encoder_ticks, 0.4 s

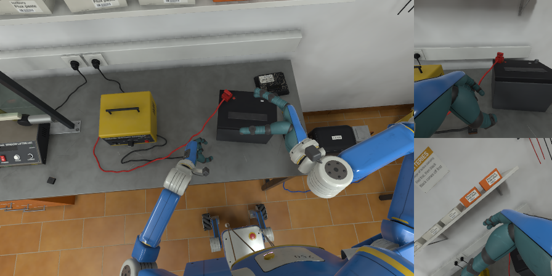R joints 92 54 -54 138 -142 85 -8, 489 50 574, 49 85 -18, 85 -51 -13, 96, tips 15 -12 123, 21 106 124, 4 106 125. L joints 5 44 -15 124 42 -56 61, 517 154 180, 11 -64 -76, -99 -16 -1, 33, tips 15 -14 124, 15 -80 125, 6 -44 74. Torso joints 737. Base. Camera 262 197 1116, 31 -5 -95, -16 -99 0
3090,2665,1432,3616,434,3018,1956,96,15,-12,123,21,106,124,4,106,125,2110,2550,1876,3460,2525,1410,2740,33,15,-14,124,15,-80,125,6,-44,74,737,0,0,2048

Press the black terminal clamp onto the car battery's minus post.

3089,2664,1431,3614,432,3017,1955,96,15,-12,123,21,106,124,4,106,125,1974,2682,1891,3423,2787,1591,2469,33,15,-14,124,15,-79,125,6,-44,74,737,0,0,2048
